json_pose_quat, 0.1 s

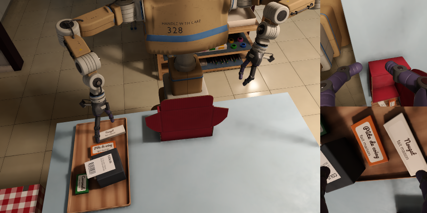R 476 -431 116, 32 -1 -95, -89 34 -31, 126, tips 0 -75 146, 0 73 147. L 346 207 177, 19 -34 -92, 98 0 20, 34, tips 0 25 146, 0 -25 147. Base. Camera 1187 -204 1054, -65 2 -76, 11 99 -7
{"right": {"position": [0.476, -0.431, 0.116], "rotation": [0.132, -0.564, 0.809, -0.099], "gripper": 0.126, "thumb": [0.000, -0.075, 0.146], "index": [0.000, 0.073, 0.147]}, "left": {"position": [0.346, 0.207, 0.177], "rotation": [0.192, 0.705, 0.681, -0.050], "gripper": 0.034, "thumb": [0.000, 0.025, 0.146], "index": [0.000, -0.025, 0.147]}, "base": [0.000, 0.000, 0.000]}

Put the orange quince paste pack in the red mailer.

{"right": {"position": [0.481, -0.435, 0.117], "rotation": [0.135, -0.496, 0.854, -0.084], "index": [0.000, 0.074, 0.146]}, "left": {"rotation": [0.193, 0.705, 0.681, -0.050]}}
